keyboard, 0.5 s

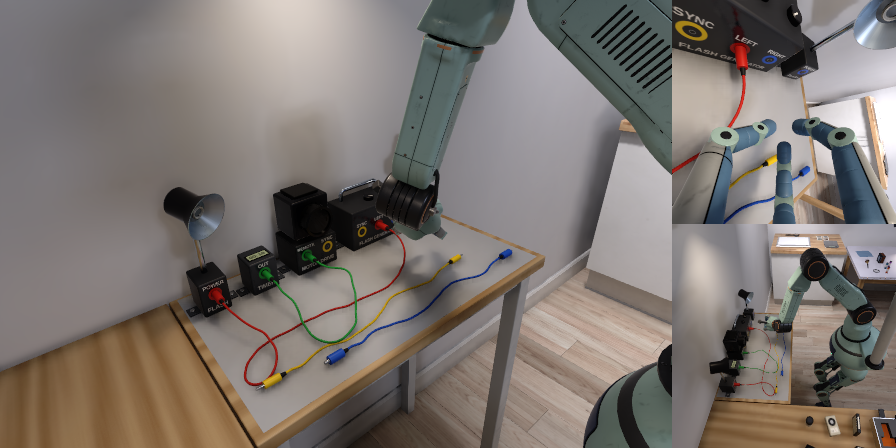R 161 402 770, 27 57 78, 91 -41 -2, 22, tips 0 -19 147, 17 10 147, -17 10 146. Base. Camera 494, -3 46 89, 100 6 0

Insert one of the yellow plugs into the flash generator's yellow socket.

> d21 f14 s23 k3 e30 j3
